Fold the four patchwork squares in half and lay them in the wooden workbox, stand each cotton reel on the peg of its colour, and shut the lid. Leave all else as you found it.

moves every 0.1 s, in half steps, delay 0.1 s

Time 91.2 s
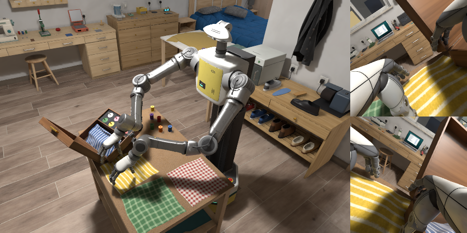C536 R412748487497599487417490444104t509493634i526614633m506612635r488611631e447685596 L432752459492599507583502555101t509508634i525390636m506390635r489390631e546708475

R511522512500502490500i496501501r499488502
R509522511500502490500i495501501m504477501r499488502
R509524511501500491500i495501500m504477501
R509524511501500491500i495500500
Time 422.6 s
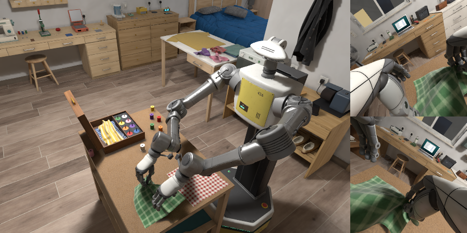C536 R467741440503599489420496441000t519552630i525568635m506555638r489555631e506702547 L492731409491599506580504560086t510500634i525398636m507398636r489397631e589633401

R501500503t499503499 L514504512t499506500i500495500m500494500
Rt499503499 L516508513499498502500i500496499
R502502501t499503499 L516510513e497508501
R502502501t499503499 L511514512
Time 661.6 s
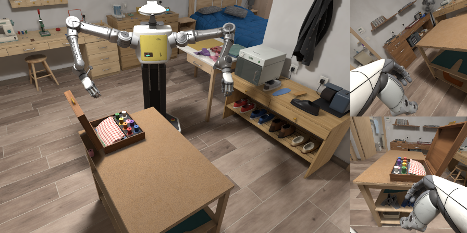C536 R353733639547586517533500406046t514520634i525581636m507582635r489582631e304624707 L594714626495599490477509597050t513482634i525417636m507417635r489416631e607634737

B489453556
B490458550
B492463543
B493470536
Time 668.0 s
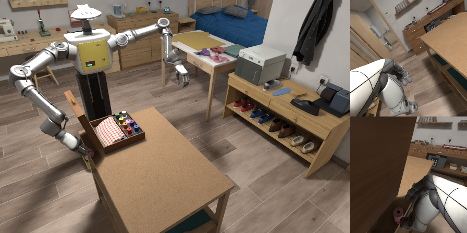C536 R370743500535586536571500429046t514520634i525581636m507582635r489582631e281652550 L514714652500599489435509576050t513482634i525417636m507417635r489416631e475633758

hold
R500502503
R501508506
R504514508
R506518512
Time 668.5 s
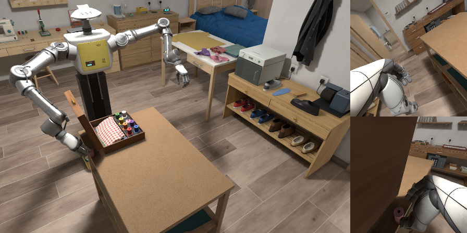C536 R371744500535587535571500429046t514520634i525581636m507582635r489582631e281652550 L514714652500599489435509576050t513482634i525417636m507417635r489416631e475633758

R508524513
R510528514
R510526514
R506522512
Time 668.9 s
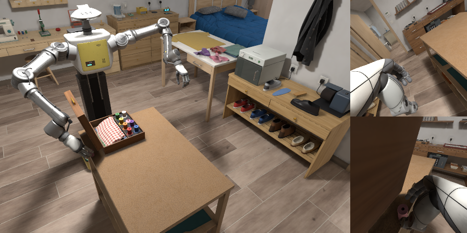C536 R373750503535586536571500429046t514520634i525581636m507582635r489582631e283655549 L514714652500599489435509576050t513482634i525417636m507417635r489416631e475633757

R506516509
R504510505
R500504503
hold
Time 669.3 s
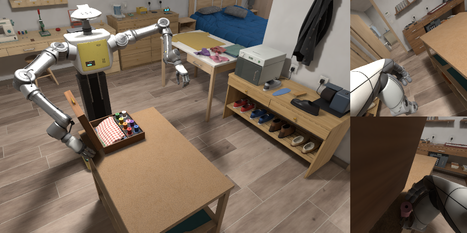C536 R374753504535587535571500429046t514520634i525581636m507582635r489582631e284658549 L514714652500599489435509576050t513482634i525417636m507417635r489416631e475633757

hold
Rt500502500i500497500m500498500r500499500
Rt501505500i500493500m500495500r500495500
Rt501505500
Rt501505500i500493500m500495500r500495500
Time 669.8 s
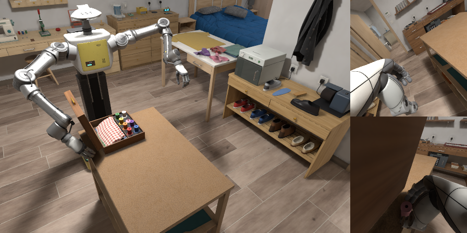C536 R374753504535587535571500429041t514522634i525578636m507580635r489581631e284658549 L514714652500599489435509576050t513482634i525417636m507417635r489416631e475633757

Rt501504500i500493500m500495500r500495500
Rt501504500i500493500m500495500r500495500
Rt501504500i500493499m500495500r500495500
Rt500500499i500498499m500495500r500495500
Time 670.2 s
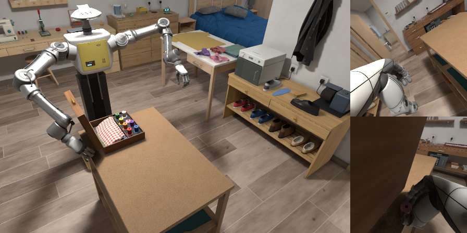C536 R374753504535587535571500429027t515527634i525569636m507573635r489573631e284658549 L514714652500599489435509576050t513482634i525417636m507417635r489416631e475633757

Rm500495500r500495500
Rm500495500r500495500
Rm500495500r500495500
Rt500502500m500499500r500495500
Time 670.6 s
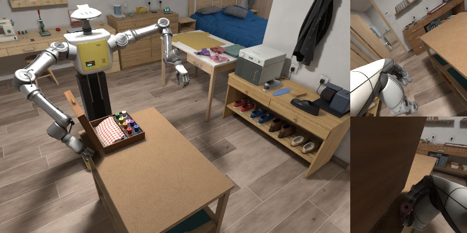C536 R374753504535587535571500429026t515526634i525568635m507568636r489568631e284658549 L514714652500599489435509576050t513482634i525417636m507417635r489416631e475633757

Rt501508499i499496499m500499499
Rt501514497i499493498m500498498
Rt501515497i499493498m500496498
Rt501514497i499492498m499495498
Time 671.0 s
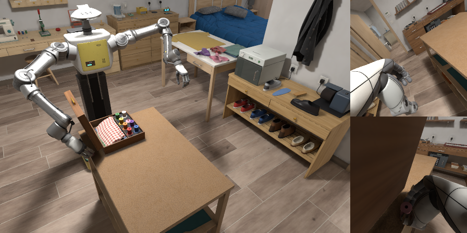C536 R374753504535587535571500429023t515528634i525568635m507568635r489563631e284658549 L514714652500599489435509576050t513482634i525417636m507417635r489416631e475633757

Rt501513497r500499500
Rt501513497
Rt501513497i499491497m500495498
R499496502t500513497
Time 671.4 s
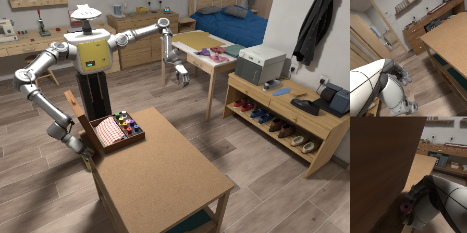C536 R374753504535587535571500429023t515528634i525568635m506567635r489562631e284658549 L514714652500599489435509576050t513482634i525417636m507417635r489416631e475633757

R494486498t500513497
R487476493t500513497
R477464488t500513497i499492498
R466456486t500513497
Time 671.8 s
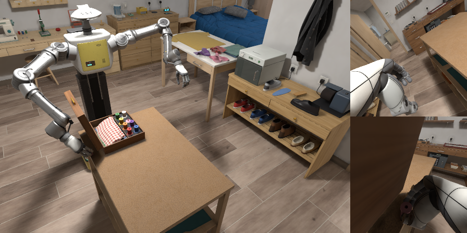C536 R373750503535587535571500429023t515528634i525567635m506567635r489562631e283656549 L514714652500599489435509576050t513482634i525417636m507417635r489416631e475633757

R450450484t500513497e465470504
R435450488t500513497e455470505
R426458501t500513497e441474514
R421468517t500513497
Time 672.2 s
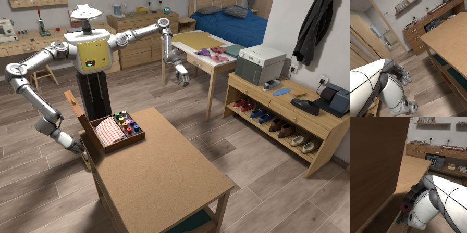C536 R362741500536587535571500429023t515528634i525567635m506567635r489562631e275650551 L514714652500599489435509576050t513482634i525417636m507417635r489416631e475633757

R421478535t500513497
R425484547t500513497
R432488554t500513497
R434488558502500501500t500513497
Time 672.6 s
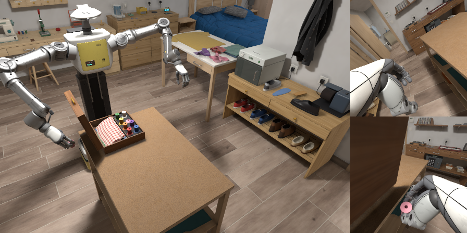C536 R346736508536587535571499429023t515528634i525567635m506567635r489562631e259644556 L514714652500599489435509576050t513482634i525417636m507417635r489416631e475633757

R435490560t500513497e449468530
R434490561t500513497
R436490562t499513497
R436488562t499513497m500496499
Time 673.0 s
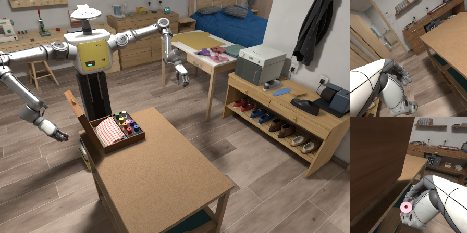C536 R332735520535587535570500429023t515528634i525567635m506567635r489562631e247637563 L514714652500599489435509576050t513482634i525417636m507417635r489416631e475634757

R437486563t499513497
R439486562t499513497
R439488562t499513497
R439490565t499513497
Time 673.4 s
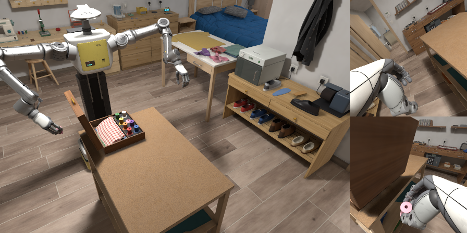C536 R319732533535587535570500429023t515528634i525567635m506567636r489562631e234632573 L514714652500599489435509576050t513482634i525417636m507417635r489416631e476634757

R442488564t499513497
R441488566t499513497
R441488566t499513497
R444488565t499513497
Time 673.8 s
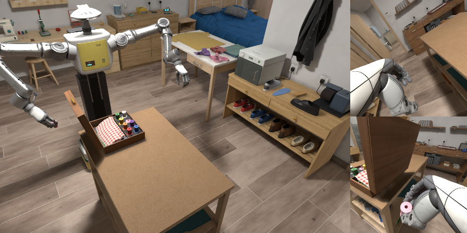C536 R307730547535587535570500429023t515528634i525567635m506567636r489562631e224627585 L514714652500599489435509576050t513482634i525417636m507417635r489416631e476634757

R453490560t499513497
R460492550t499513497
R469494540t499513497
R477496528t499513497
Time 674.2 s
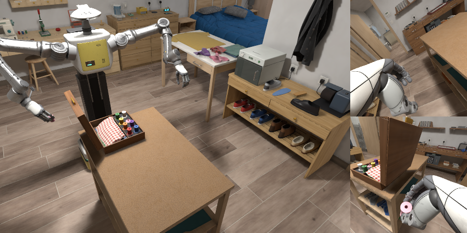C536 R297728558535587535570500429023t515528634i525567635m506567636r489562631e218622596 L514714652500599489435509576050t513482634i525417636m507417635r489416631e476634757

R488498516t499513497
Rt499513497
Rt499513497i499491497
R497498500t498513497
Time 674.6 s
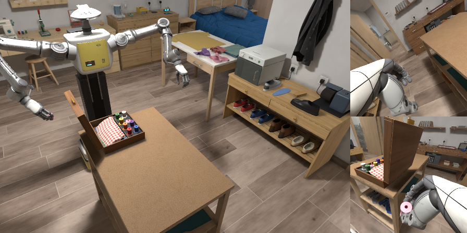C536 R296728561535587535571500429023t515528634i525567635m506567636r489562631e217621600 L514714652500599489435509576050t513482634i525417636m507417635r489416631e476634757

Rt498513497 B500501500
Rt498513497 B500506500
Rt498513497 B500517500
Rt498513497 B500530500
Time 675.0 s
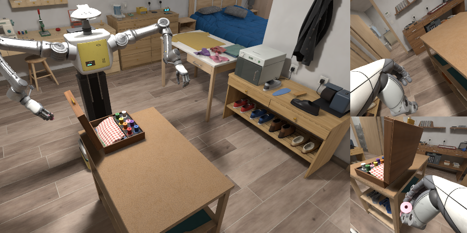C536 R296728561535587536571500429023t515528634i525567635m506567636r489562631e218621600 L515714653500599489435509576050t513482634i525417636m507417635r489416631e476634758

Rt498514497 B500542501
Rt498514497i499492498 B500552501
Rt498514497 B500559501
Rt498513496 B500564500
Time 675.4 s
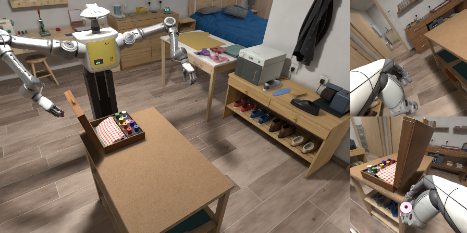C536 R312728572535587536571500429023t515528634i525567635m506567636r489562631e231621609 L531714664500599489435509576050t513482634i525417636m507417635r489416631e489634767

Rt498513496 B500566501
Rt498513496 B500567501
Rt498513497 B500564501
Rt498513497 B500559500
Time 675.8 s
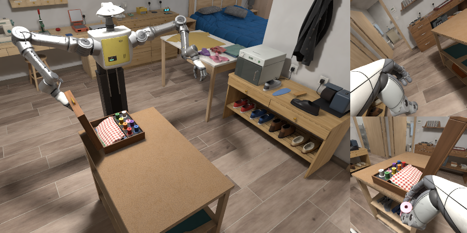C536 R335728588535587536571500429023t515528634i525567636m506567636r489562631e254621625 L554714681500599489435509576050t513482634i525417636m507417635r489416631e512634783

Rt498513497 B500551500
Rt498513497 B500542501
Rt498513497 B500530501
Rt498513497 B500518500
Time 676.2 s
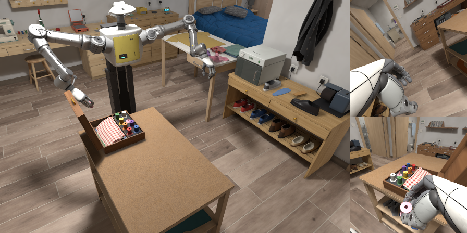C536 R352728600535587535571500430023t515528634i525567636m506567636r489562631e272621637 L571715693500599489435509575050t513482634i525417636m507417635r489416631e530634796

Rt498513497
Rt498513497
Rt498513497
R499500502t498513497
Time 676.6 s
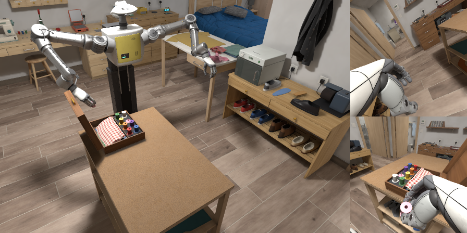C536 R354728602535587536571500429023t515528634i525567636m506567636r489562631e276621640 L573714694500599489435509576050t513482634i525417636m507417635r489416631e533634799

Rt498513497
Rt498513497
Rt498513497
Rt498513497
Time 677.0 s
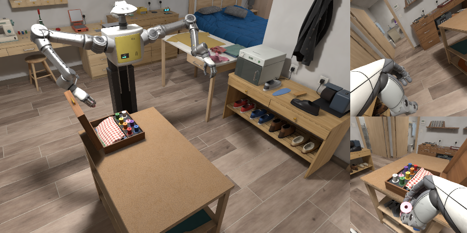C536 R354728602535587536571500430023t515528634i525567636m506567636r489562631e275621640 L573714694500599489435509576050t513482634i525417636m507417635r489416631e533634799

Rt498513497
Rt498513497i498491497
Rt498513497
R507498500t498513497
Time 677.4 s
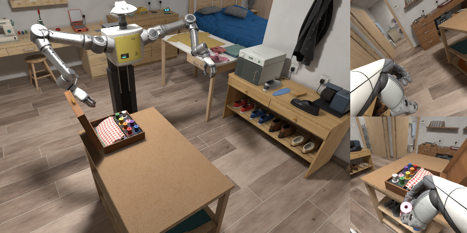C536 R354728601535587536571500429023t515528634i525567636m506567636r489562631e275621640 L572714694500599489435509576050t513482634i525417636m507417635r489416631e533634799

R516496499t498513497
R527494497t498514497
R536492494t498514497
R547492490t498514497
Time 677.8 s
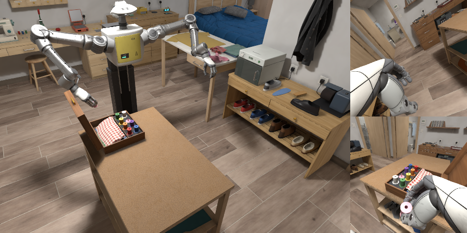C536 R357728601535587536571500430023t515528634i525567635m506567636r489562631e276621638 L572714694500599489435509576050t513482634i525417636m507417635r489416631e533634799

R555490488t497514496i499492497
R555490488t497513496
R550490489498498499500t497513496
R547492490t497513497
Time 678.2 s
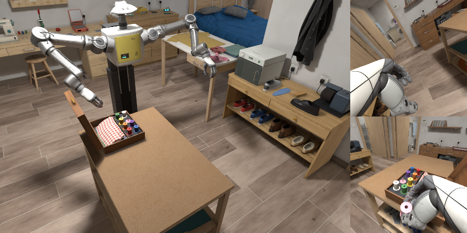C536 R369726598534587536571501430023t515528634i525567635m506567636r489562631e279623633 L573714694500599489435509576050t513482634i525417636m507417635r489416631e533634799

R553494489t497513497
R559494486t497513497
R561496484t497513497
R560496482t497513497
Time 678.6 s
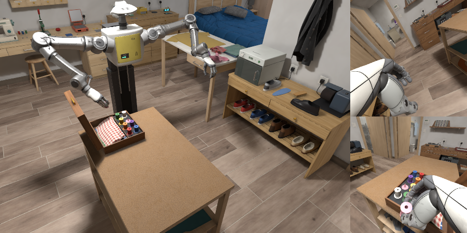C536 R381725595534587537572501431023t515528634i525567635m506567636r489562631e281629627 L572714694500599489435509576050t513482634i525417636m507417635r489416631e533634799

R560496479500500497500t497513497
R560496479t497514497
R560498482498498499500t497514497
R560498479t497513497
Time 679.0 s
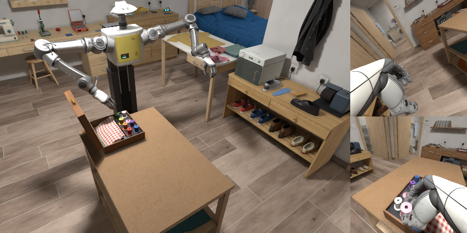C536 R394725591534586537572500431023t515528634i525567635m506567636r489562631e285639620 L573714694500599489435509576050t513482634i525417636m507417635r489416631e533634799

R560498479t497513497
R559498476t497513497e536542464
R556498474t496513497e539544466
R554500470500500500500t496513497
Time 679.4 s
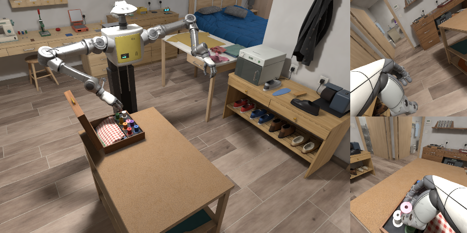C536 R407725586534587537573500432023t515528634i525567635m506567636r489562631e292647612 L573714694500599489435509576050t513482634i525417636m507417635r489416631e533634799

R552504469t496514497
R548510468t496514497i499492498
R535522476498500499500t496514497
R521530485t496513497
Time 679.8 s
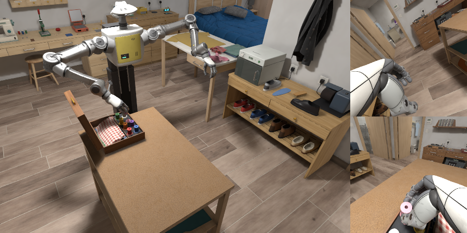C536 R417726580534586537573501432023t515528634i525567635m506567636r489562631e301654605 L573714694500599489435509576050t513482634i525417636m507417635r489416631e533634799

R506528495t496513496
R500522497t496513496
Rt496513496
R499502502t496513496
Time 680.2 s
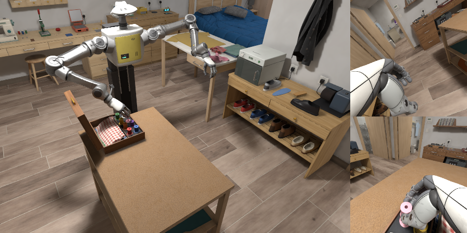C536 R420732577534586537573500432023t515528634i525567635m506567636r489562631e304659603 L572714694500599489435509576050t513482634i525417636m507417635r489416631e533634799

Rt496513497
Rt496513497
Rt496513497
R498500499496500502500t496513497
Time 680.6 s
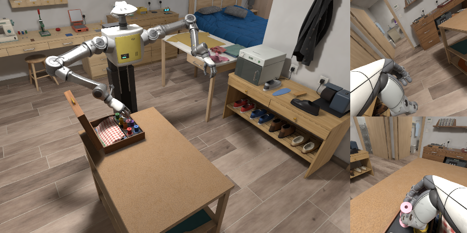C536 R420732577534587537573500432023t515528634i525567635m506567636r489562631e304660603 L573714694500599489435509576050t513482634i525417636m507417635r489416631e533634799

R498502499493500503500t496513497
R500506500t495513497
R499508502t495513497
R499508502t495513497
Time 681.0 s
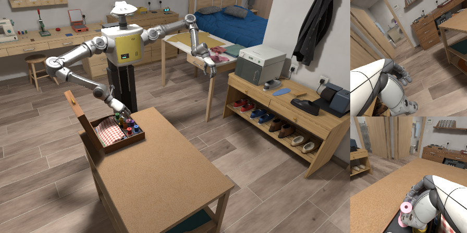C536 R420733577533588534573499432023t515528634i525567635m506567636r489562631e304661604 L573714694500599489435509576050t513482634i525417636m507417635r489416631e533634799

R499510502t495513496
R499510502t495513496
R499510502t495513496
R499510502t495513497
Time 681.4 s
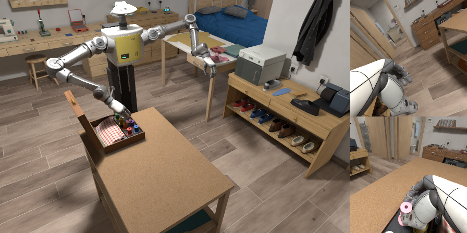C536 R420736577533588534573499432023t515528634i525567635m506567636r489562631e305663604 L573714694500599489435509576050t513482634i525417636m507417635r489416631e533634799

R499510502t495513497
R499510502t495513497
R499508502t495513497
R497506500t495513497
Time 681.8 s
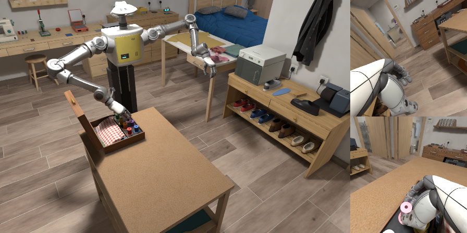C536 R420738577533588534573499432023t515528634i525567635m506567636r489562631e305665604 L573714694500599489435509576050t513482634i525417636m507417635r489416631e533634799

R497504500t495513497
Rt495513497
R499500502t495513497
Rt495513497
Rt494513497
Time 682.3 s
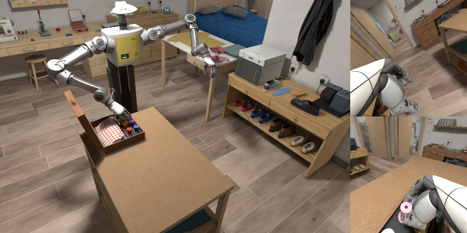C536 R420739577533588534573499432023t515528634i525567635m506567636r489562631e305666604 L573714694500599489435509576050t513482634i525417636m507417635r489416631e533634799

Rt496509498i499494498m500497499
Rt499503500i500498500m500499500
Rt500499500i500501500m500501500
Rr500501500
Ri500501500m500501500r500502500
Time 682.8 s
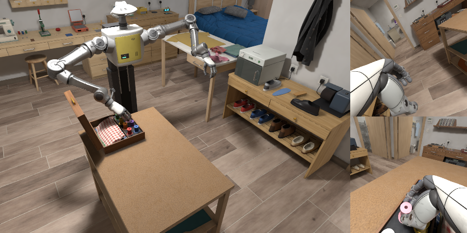C536 R420739577533588534573499432026t514526634i525568636m506568636r489562631e305666604 L573714694500599489435509576050t513482634i525417636m507417635r489416631e533634799

Rt500499500i500501500m500501500
Rt500497500i500504500m500504500r500504500
Rt499494500i500509500m500509500r500509500
Ri500509500m500510500r500513500
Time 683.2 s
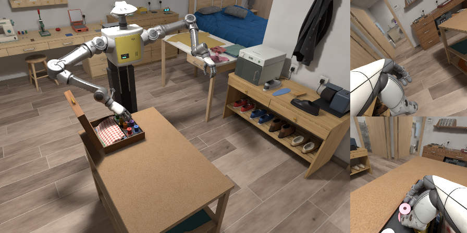C536 R420739577533588534573499432030t514524634i525571636m506571636r489565631e305666604 L573714694500599489435509576050t513482634i525417636m507417635r489416631e533634799

Rt500498500r500511500
Rt500501500r500508500
Ri500501500
hold
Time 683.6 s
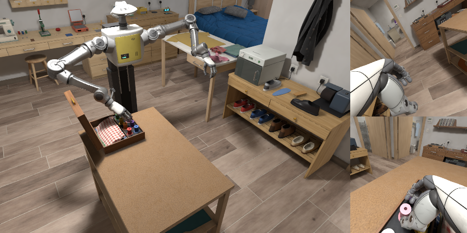C536 R420739577533588534573499432041t514521634i525579636m507578636r489579631e305666604 L573714694500599489435509576050t513482634i525417636m507417635r489416631e533634799

Rt500501500
hold
R498498503
Rm500502499
R495498504
R495494504m500500499
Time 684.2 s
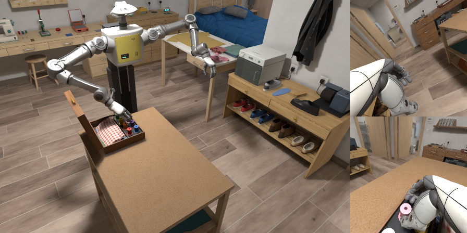C536 R420739577533588534573499432041t514522634i525579636m507579635r489580631e305666604 L573714694500599489435509576050t513482634i525417636m507417635r489416631e533634799

R498486503m500499501
R499476502m500499501
R499464502
R496452502
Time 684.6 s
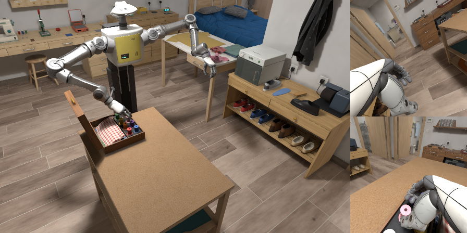C536 R419736577533588534573499432041t514522634i525579636m507579636r489580631e304664604 L573714694500599489435509576050t513482634i525417636m507417635r489416631e533634799

R496442502502498501500
R490436503503496500500
R482434502505494496500
R473434500505492496500
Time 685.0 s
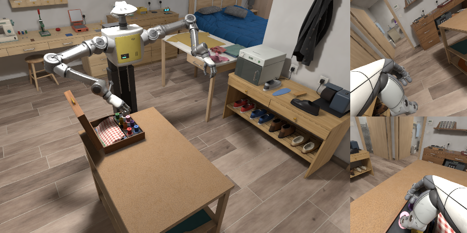C536 R419725578533588535574499433041t514522634i525579636m507579636r489580631e303655604 L573714694500599489435509576050t513482634i525417636m507417635r489416631e533634799

R470436498507490497500
R469440495507488497500e494450508
R473446493504488498500
R477454491504490498500
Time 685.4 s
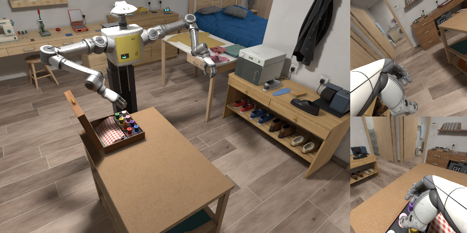C536 R412711577532585541579500438041t514522634i525579636m507579636r489580631e299643607 L573714694500599489435509576050t513482634i525417636m507417635r489416631e533634799

R480468493503492500500
R484476496503494500500
hold
hold
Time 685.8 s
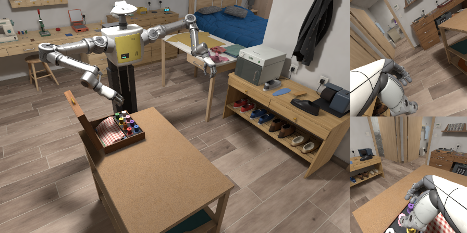C536 R409705576531584544582500443041t514522634i525579636m507579636r489580631e298639609 L573714694500599489435509576050t513482634i525417636m507417635r489416631e533634799

R499500502
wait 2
R499498502t499496501i499506501m500495497r499498500
Rt498486502i497517502m499481484r499484493
Rt496477501i495527500m499469463r499466471
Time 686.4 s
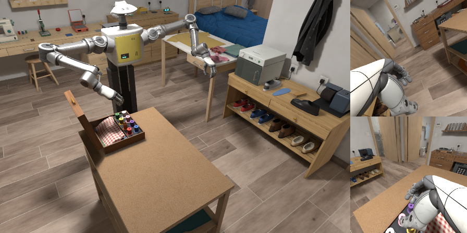C536 R409705576531584545582501443043t513520635i524583636m506576633r489578631e298639609 L573714694500599489435509576050t513482634i525417636m507417635r489416631e533633799

Rt496476499i494525498m500475455r501467450
Rt497481497i494516497m501491468r501482454
Rm501500483r501497475
Rm501500492r501500491
